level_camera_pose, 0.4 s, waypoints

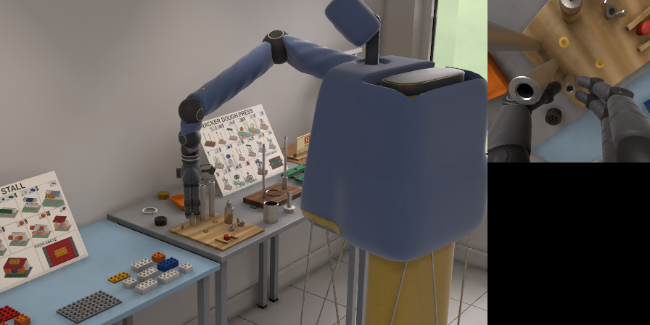R -177 1010 2489, 1 100 -1, 8 -1 -100, 26, tips 0 -25 176, 15 23 178, -15 23 178. Base. Camera 1815, 0 32 95, 100 0 0
R456753872501600499508499400026t500500500i500500500m500500500 B500500500

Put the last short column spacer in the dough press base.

R456755872501600499508499400021t500504500i500497500m500496500
